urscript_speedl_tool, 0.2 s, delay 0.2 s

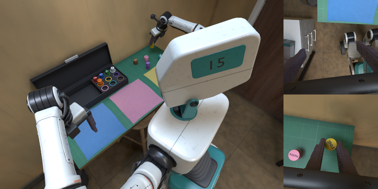R 67 777 1103, -29 91 31, 74 0 68, 29. L -231 579 234, 0 100 0, 60 0 80, 128. Base. Camera 1646, -1 79 61, 100 2 0

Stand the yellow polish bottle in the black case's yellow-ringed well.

speedl(in_tool([0.007, -0.185, -0.052, 0.00, 0.00, 0.00]), a=5) # right
rq_move(210) # right
speedl(in_tool([0.000, 0.000, 0.000, 0.00, 0.00, 0.00]), a=5) # left
rq_move(0) # left
set_base([0.000, 0.000, 0.00])
